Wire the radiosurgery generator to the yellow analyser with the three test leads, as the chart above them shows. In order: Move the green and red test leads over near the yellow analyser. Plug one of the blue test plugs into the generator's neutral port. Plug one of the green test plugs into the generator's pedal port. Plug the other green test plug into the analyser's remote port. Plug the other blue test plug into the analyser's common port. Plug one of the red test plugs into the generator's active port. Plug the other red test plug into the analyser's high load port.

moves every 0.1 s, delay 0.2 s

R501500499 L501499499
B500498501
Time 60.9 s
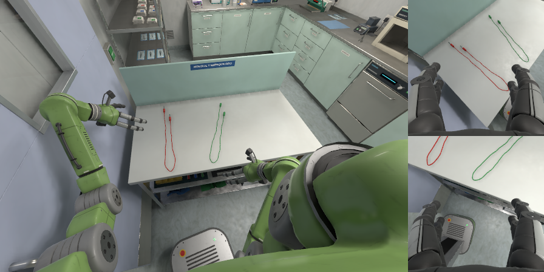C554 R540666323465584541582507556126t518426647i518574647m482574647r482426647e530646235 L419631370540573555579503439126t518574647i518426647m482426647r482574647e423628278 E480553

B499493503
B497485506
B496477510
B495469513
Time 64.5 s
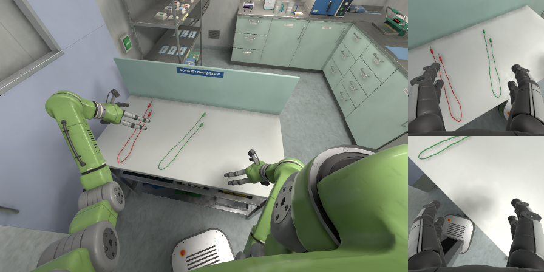C553 R544667321467584543585507552126t518426647i518574647m482574647r482426647e529646233 L426631374543573553576503435126t518574647i518426647m482426647r482574647e425628282 E483553

E551497
hold
hold
hold
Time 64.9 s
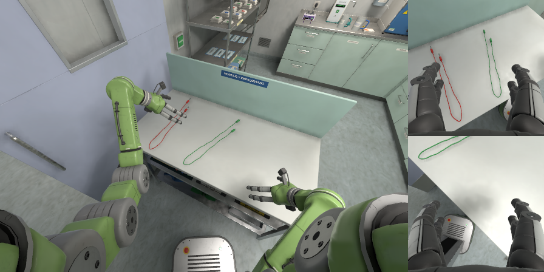C552 R566667305479584550596507528126t518426647i518574647m482574647r482426647e529646225 L467631388555573540556503417126t518574647i518426647m482426647r482574647e442629300 E499552

hold
hold
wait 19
R500488499t500502500i500498500m500498500r500502500 L500487499t500498500i500502500m500502500r500498500
R500477499t500508500i500492500m500492500r500508500e507494506 L500477499t500492500i500508500m500508500r500492500e499495505
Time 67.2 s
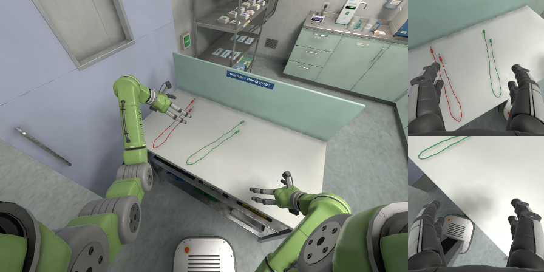C552 R568667304480584550596507526126t518426647i518574647m482574647r482426647e529646224 L470631389556573539554503416126t518574647i518426647m482426647r482574647e443629301 E500552

R500482499t500512500i500488500m500488500r500512500 L500482499t500488500i500512500m500512500r500488500e499492508
Rt500511500i500489500m500489500r500511500 L500493499t500489500i500511500m500511500r500489500e499496503
Rt500508499i500489499m500489499r500511499 Lt500491500i500511500m500511500r500489500e500498500
R501500499t500506500i500489500m500489500r500511500 Lt500494500i500511500m500511500r500489500
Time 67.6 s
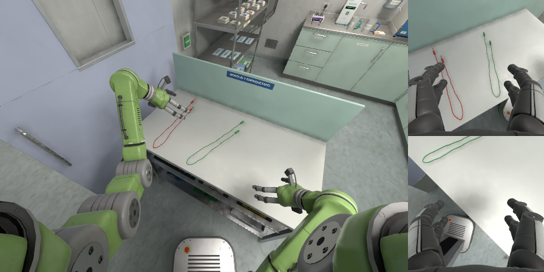C552 R568661304480584550596507526112t518436647i518564647m482564647r482436647e531645226 L470626389556573539554503416113t518564647i518436647m482436647r482564647e443627303 E500552

Rt500505500i500489500m500489500r500511500 Lt500496500i500511500m500511500r500489500
Rt500506500i500488500m500488500r500512500 Lt500495500i500511500m500511500r500489500
Rt500507500i500489496m500489496r500511496 Lt500493500i500511497m500511497r500489497
R500499498t500508500i500489492m500489492r500511492 L500499498t500492500i500511493m500511493r500489493
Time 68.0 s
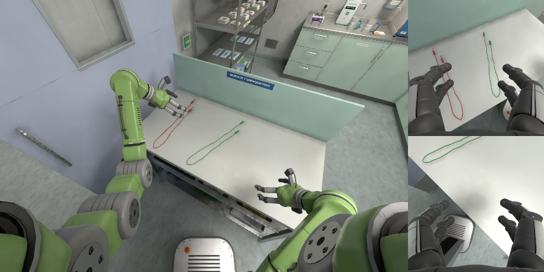C552 R568662304480584550596507526091t518444647i518551647m482551647r482449647e530645226 L470626389556573539554503416092t518556647i518448647m482448647r482552647e443627303 E500552

Rt500509500i500488486m500488486r500512486 L500499497t500492500i500512488m500512488r500488488
Rt500509497i500488487m500488487r500512487 Lt500492497i500512486m500512486r500488486
Rt500509493i500489491m500489491r500511491 Lt500491494i500511490m500511490r500489490
Rt500509489i500489496m500489496r500511496 Lt500491491i500511495m500511495r500489495
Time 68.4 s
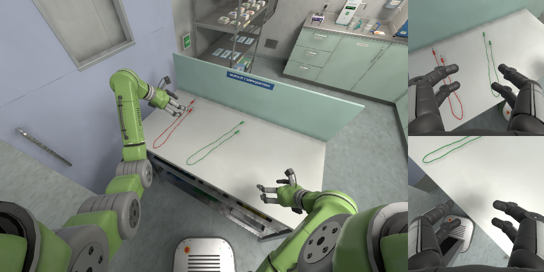C552 R568662304480584550596507526066t518454647i518535637m482535637r482465637e530645226 L470626388556573539554503416067t518547647i518464638m482464638r482536638e443627303 E500552

Rt500512487i500490499m500490499r500510499 Lt500490488i500510499m500510499r500490499
Rt500511490i500495500m500495500r500505500 Lt500489490i500505500m500505500r500495500
Rt500509494i500495500m500495500r500505500 L501499499t500491493i500505500m500505500r500495500
Rt500506498 L503499499500500499500t500492497i500504500m500504500r500496500
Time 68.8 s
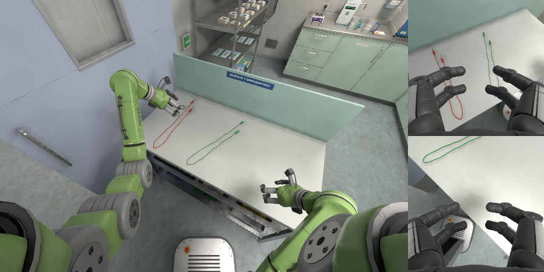C552 R568662304480584550596507526039t518467634i518523631m482523631r482477631e530645226 L470626388556573539554503416042t518534636i518476631m482476631r482524631e443627303 E500552

Rt500505500 L506500499500499497500t500493499
Rt500505500 L508501500500498496500t500493500
Rt500504499i500496498m500496498r500504498 L511501501501498495500
Rt500511495i500485492m500485492r500515492 L513500501501498494500t500496500
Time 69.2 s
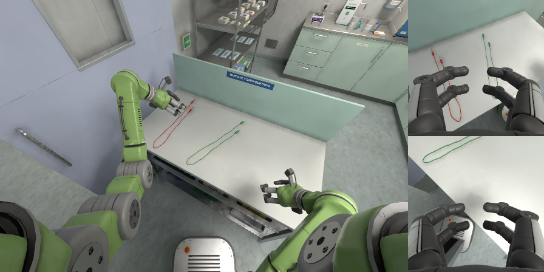C552 R568662304480584550596507526028t518476630i518520630m482520630r482480630e530645226 L472626388558572539555501416028t518524631i518480631m482480631r482520631e443627303 E500552

Rt500501500i500499500m500499500r500501500 L514500502501497492500t500496497i500508496m500508496r500492496
Rt500507498i500491496m500491496r500509496 L516501503502496491500t500499500i500500499m500500499r500500499
Rt500497503i500508504m500508504r500492504 L517502504502495491500i500499500m500499500r500501500
L517501505503495490500t500501501
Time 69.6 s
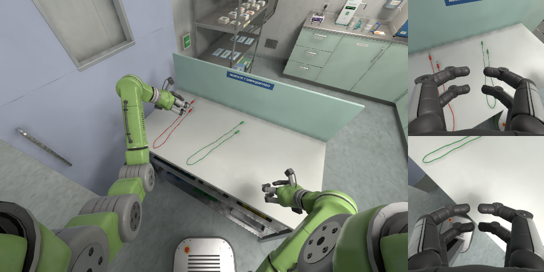C552 R568662304480584550596507526014t518483628i518512627m482512627r482488627e530645226 L478626390563565542558497419019t518519630i518484629m482484629r482516629e444629301 E500552

Rt500497502 L517501507504494489500
L516500508504493489500
L515500509505492489500
L513500510506490488500
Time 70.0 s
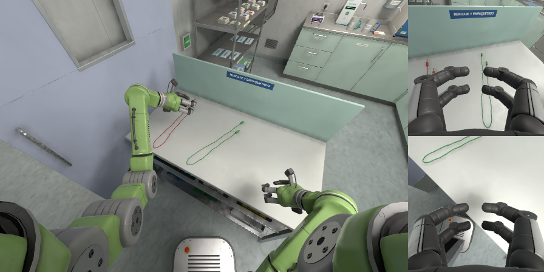C552 R568662304480584550596507526021t518481630i518518630m482518630r482482630e530645226 L485627393568553550564491423022t518519631i518481630m482481630r482519630e446634297 E500552

L510500510507489488500
L507500510508488489500
L503500510510487490500
L500498510511486491500
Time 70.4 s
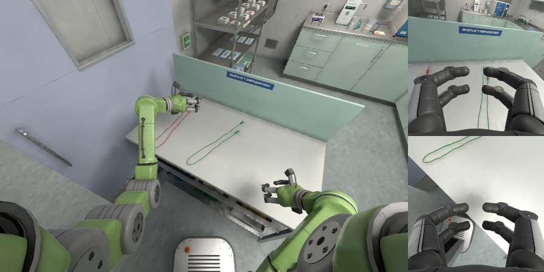C552 R568662304480584550596507526022t518481630i518519630m482519630r482481630e530645226 L490627399568537564572485432022t518519631i518481630m482481630r482519630e449638291 E500552

L496499508511485491500e505494473
L492498506512484492500
L487496503515482492500
L482500499516482497500
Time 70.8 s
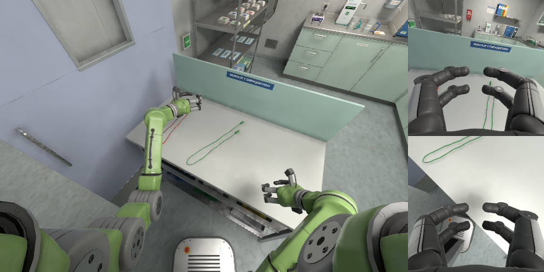C552 R568662304480584551596507526022t518481630i518519630m482519630r482481630e530645226 L490627404558520579582484445022t518519631i518481630m482481630r482519630e451642283 E500552

L477516497517481511500
L473535494517481530500
L472541491517482540500
L471518489517482527500
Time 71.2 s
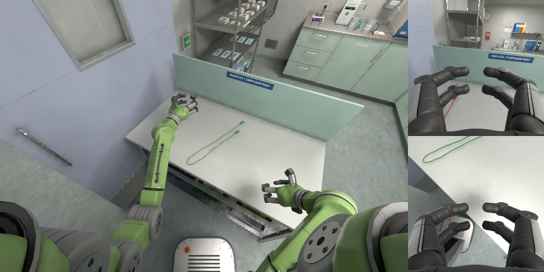C552 R568662304480584551596507526022t518481630i518519630m482519630r482481630e530645226 L481630404533501594594502467022t518519631i518481630m482481630r482519630e453645272 E500552

L465477490519482494500
R499499498 L454447491522483465500e500480496
L440445488521483451500
L425457483520480443500
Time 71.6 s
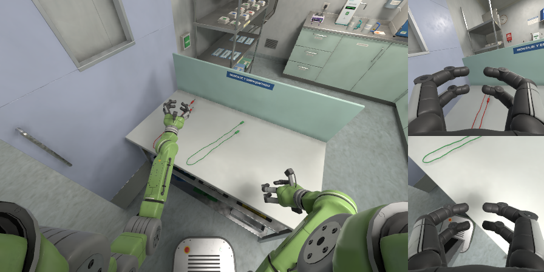C552 R568662304480584550596507526022t518481630i518519630m482519630r482481630e530645226 L465627400506477597599517498022t518519631i518481630m482481630r482519630e452644263 E500552

L424476479519480445500
L429495476516480448500
L435511473514480449500
L443525471512480450500
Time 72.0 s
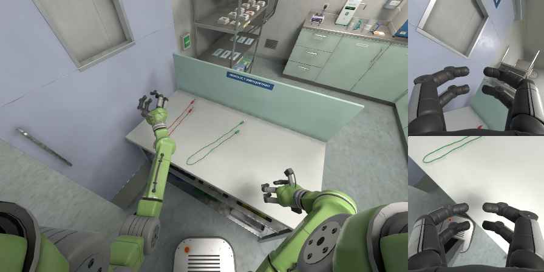C552 R568662304480584551596507526022t518481630i518519630m482519630r482481630e530645226 L436615393461466586584448517022t518519631i518481630m482481630r482519630e452642263 E500552

L454537469510480451500
L467546469508480453500
L481552470506480453500
L494554474507482451500
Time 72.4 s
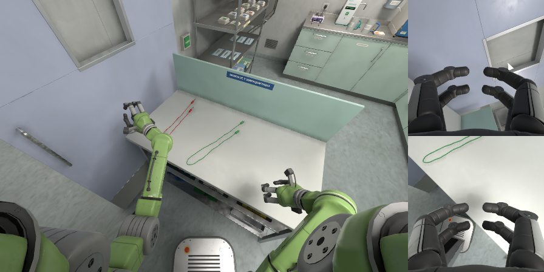C552 R568662304480584551596507526022t518481630i518519630m482519630r482481630e530645226 L412629380425497566522405521022t518519631i518481630m482481630r482519630e452640263 E500552

L506548483511485451500
L514535492515487454500
L518524497516488458500
L521518498514489462500
